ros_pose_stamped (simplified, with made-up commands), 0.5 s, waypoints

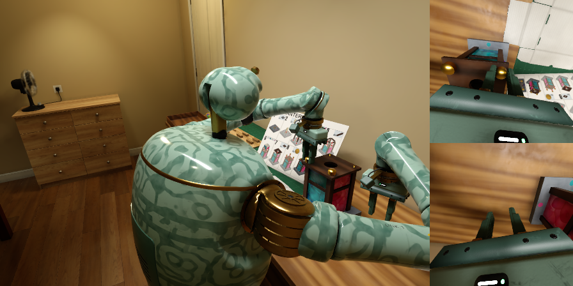R 496 -221 142, 0 -2 -100, -16 99 -2, 33. L 483 38 223, 0 2 -100, 21 98 2, 24. Base. Camera -220 -542 660, 45 80 -39, 86 -51 -6
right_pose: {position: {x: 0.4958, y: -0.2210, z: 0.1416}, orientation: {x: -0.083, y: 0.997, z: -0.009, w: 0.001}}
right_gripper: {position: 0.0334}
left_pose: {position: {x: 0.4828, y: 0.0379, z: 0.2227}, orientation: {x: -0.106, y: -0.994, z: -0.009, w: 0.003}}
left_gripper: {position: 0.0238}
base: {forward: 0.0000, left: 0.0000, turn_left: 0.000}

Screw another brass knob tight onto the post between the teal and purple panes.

right_pose: {position: {x: 0.4959, y: -0.2210, z: 0.1414}, orientation: {x: -0.083, y: 0.997, z: -0.009, w: 0.001}}
left_pose: {position: {x: 0.4850, y: 0.0395, z: 0.2221}, orientation: {x: -0.641, y: -0.768, z: -0.008, w: 0.007}}
left_gripper: {position: 0.0139}
base: {forward: 0.0002, left: -0.0002, turn_left: 0.000}
